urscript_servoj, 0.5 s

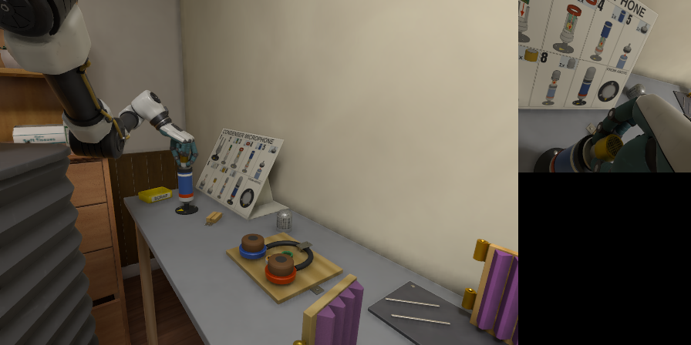R joints 42 -8 59 -44 -104 91, 557 -263 180, 0 0 -100, -9 -100 0, 13, tips 14 32 123, 25 59 124, 6 62 123, -10 43 56, -22 42 51. Torso joints 441. Base. Camera -410 -451 402, 96 -7 -26, -7 -100 2
servoj([0.7304, -0.1458, 1.0290, -0.7750, -1.8188, 1.5830])
rq_move(221)
set_thumb([0.014, 0.032, 0.123])
set_index([0.025, 0.059, 0.124])
set_middle([0.006, 0.062, 0.123])
set_ring([-0.010, 0.043, 0.056])
set_little([-0.022, 0.042, 0.051])
set_torso([0.441])
set_base([0.000, 0.000, 0.0000])

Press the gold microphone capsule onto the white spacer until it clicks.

servoj([0.7290, -0.1444, 1.0347, -0.7764, -1.8204, 1.5802])
rq_move(215)
set_thumb([0.014, 0.030, 0.123])
set_index([0.025, 0.061, 0.125])
set_middle([0.006, 0.064, 0.124])
set_ring([-0.010, 0.043, 0.055])
set_base([0.000, 0.000, 0.0001])
